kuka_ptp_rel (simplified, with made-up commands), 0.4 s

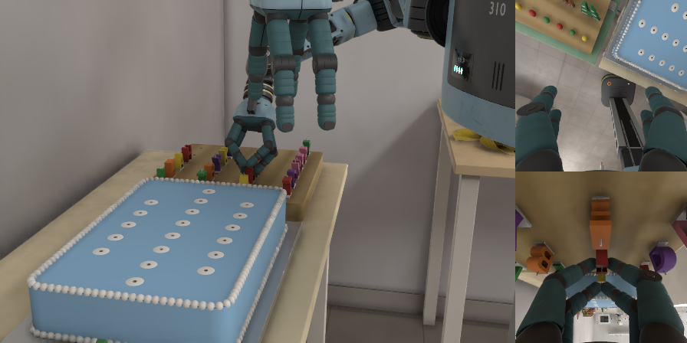R joints 93 102 -115 112 -62 53 17, 377 -361 932, 23 54 -81, -92 40 0, 9, tips 19 -12 131, 19 14 131, -19 7 128, -19 -7 128. L joints 129 50 -109 100 -64 98 -43, 452 224 1185, 0 0 -100, 0 -100 0, 112, tips 19 66 131, 19 -66 131, -19 -66 131, -19 66 131. Torso joints 747. Base. Camera 603 815 1314, -19 -93 -31, -98 20 1

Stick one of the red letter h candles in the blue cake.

R: PTP_REL {A1 5.72, A2 3.20, A3 8.26, A4 4.41, A5 -1.08, A6 11.28, A7 9.06}
R: GRIP(0.0)
R: SET_thumb({thumb_x 0.0, thumb_y 6.9, thumb_z -4.0})
R: SET_index({index_x 0.0, index_y -8.9, index_z -6.6})
R: SET_middle({middle_x 0.0, middle_y -8.0, middle_z -5.3})
R: SET_ring({ring_x 0.0, ring_y 8.4, ring_z -5.3})
L: PTP_REL {A1 0.04, A2 -0.01, A3 0.03, A4 -0.04, A5 0.04, A6 0.06, A7 -0.01}
